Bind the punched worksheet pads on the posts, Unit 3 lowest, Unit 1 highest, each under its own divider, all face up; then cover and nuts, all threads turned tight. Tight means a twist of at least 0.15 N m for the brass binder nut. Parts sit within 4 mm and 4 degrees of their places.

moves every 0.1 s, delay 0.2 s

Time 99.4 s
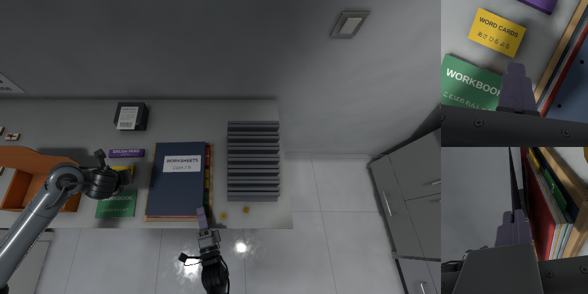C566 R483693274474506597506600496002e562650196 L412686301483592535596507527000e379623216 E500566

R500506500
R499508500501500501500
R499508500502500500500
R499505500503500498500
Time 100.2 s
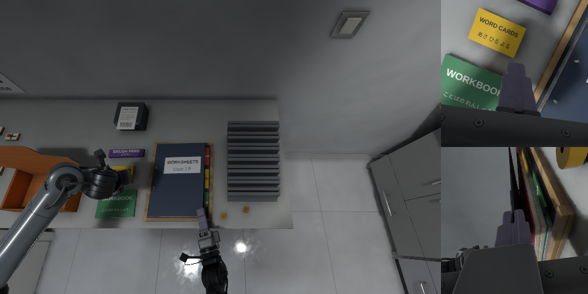C566 R483698274474502597509600500002e556650196 L412686301483592535596507527000e379623216 E500566

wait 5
R500501500
hold
hold
hold
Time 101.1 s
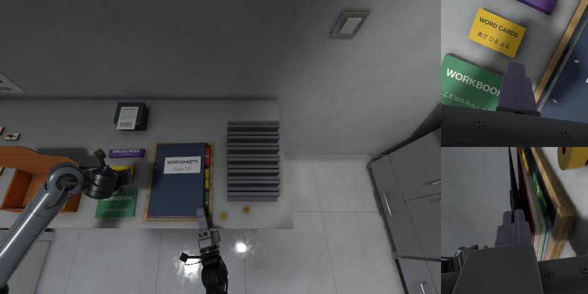C566 R483698274474502597509600500002e556650196 L412686301483592535596507527000e379623216 E500566

R500500500500500499510
R500500500500500499506
hold
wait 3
R503500498
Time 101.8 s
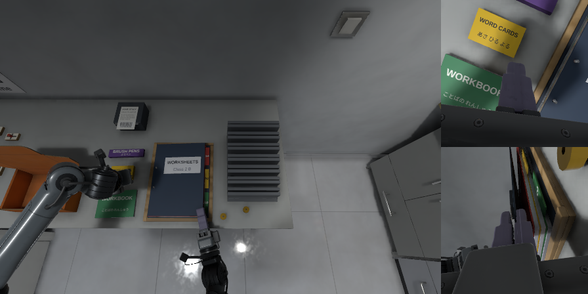C566 R483699274474502597510599500007e556650196 L412686301483592535596507527000e379623216 E500566

R508500495
R513500492
R516500491
R517500490e516499488
R517500490
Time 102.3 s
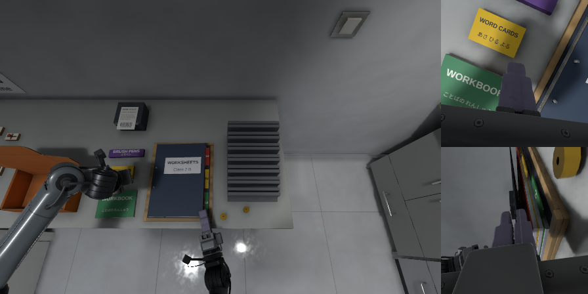C566 R486699272474503597510599500007e560650195 L412686301483592535596507527000e379623216 E500566

R519498489
R522495488
R528493483500500500507
R536492477e535491478
